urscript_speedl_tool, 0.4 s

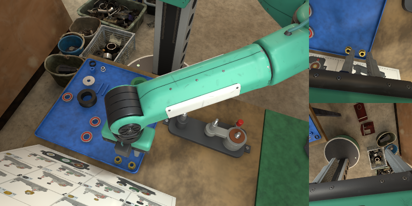R -436 312 690, 0 100 0, -90 0 45, 110. L -40 561 200, -1 100 0, 95 1 -30, 27. Camera 1472, 3 85 52, 100 -4 0

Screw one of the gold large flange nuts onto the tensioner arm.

speedl(in_tool([0.001, 0.002, 0.001, 0.00, 0.00, 0.00]), a=5) # right
rq_move(0) # right
speedl(in_tool([-0.035, -0.071, 0.059, -0.03, 0.03, -0.45]), a=5) # left
rq_move(193) # left
